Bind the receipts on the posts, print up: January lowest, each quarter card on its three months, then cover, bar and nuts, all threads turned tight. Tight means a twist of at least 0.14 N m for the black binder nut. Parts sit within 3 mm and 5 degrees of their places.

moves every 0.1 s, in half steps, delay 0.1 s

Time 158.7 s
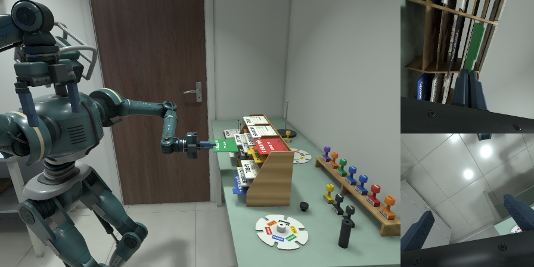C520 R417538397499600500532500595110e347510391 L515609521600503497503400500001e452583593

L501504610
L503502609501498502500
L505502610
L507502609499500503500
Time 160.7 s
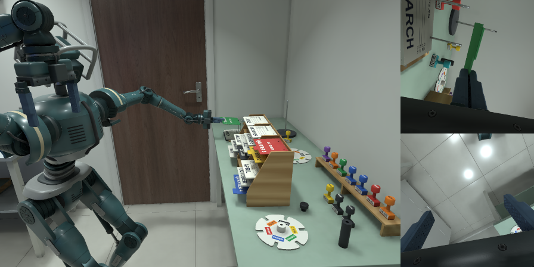C520 R417538397499600500532500595110e346510391 L534616640599511500511401500001e419571623

L524512546
L522514520e537516481
L514510506
hold
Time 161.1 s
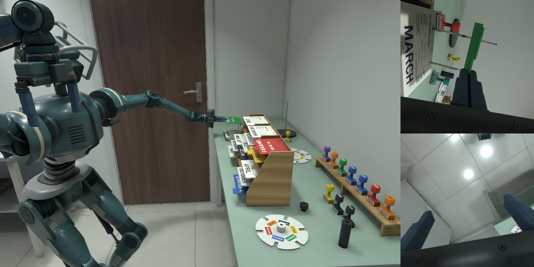C520 R417538397499600500532500595110e346510391 L539619648599512500512401500001e427575619

hold
hold
L498500501
L496502502500498500500
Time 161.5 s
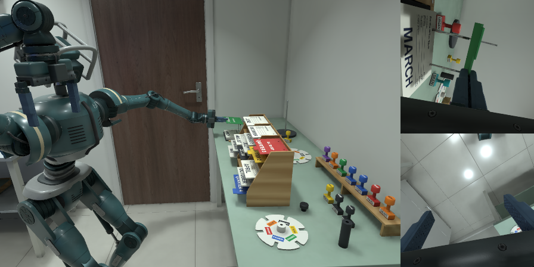C520 R417538397499600500532500595110e347510391 L539619649599512501512401500001e427575619

L496504502
L500508500
L500510500
L499510498
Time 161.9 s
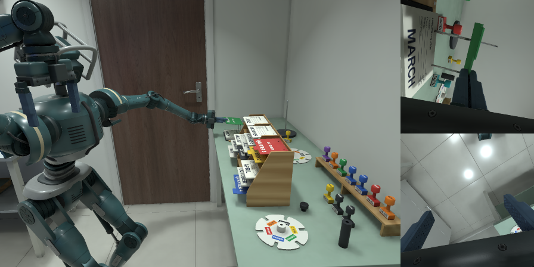C520 R417538397499600500532500595110e347510391 L539620649599512502512401500001e427575619

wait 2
L500500500
hold
L500502500
L500516500
